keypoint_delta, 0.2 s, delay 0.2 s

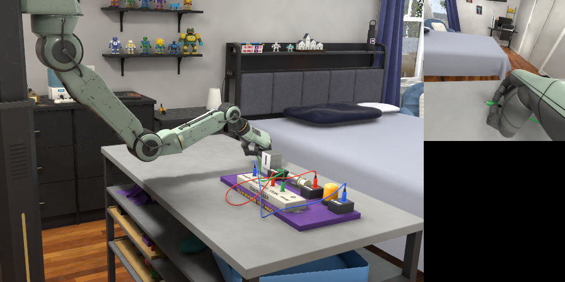R 191 514 1807, -1 89 45, 100 -1 3, 0, tips 23 42 128, 25 66 130, 8 53 76, -14 50 68. Base. Camera 536, 1 24 97, 100 -2 0

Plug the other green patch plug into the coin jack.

R472446470508518451507517454t501509496i501492496m500500500r500501500 B500500500
